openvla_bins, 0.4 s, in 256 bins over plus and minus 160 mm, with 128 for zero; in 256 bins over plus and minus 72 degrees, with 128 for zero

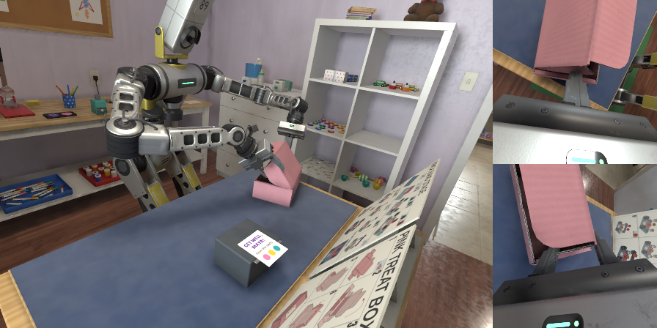R 92 20 886, 64 51 57, 77 -41 -49, 57. L 161 -50 1064, -30 94 -15, -92 -24 30, 0. Base. Camera 494, 11 -91 -41

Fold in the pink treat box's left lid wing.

128 128 128 128 128 128 125 127 77 125 129 131 119 35 128 128 128
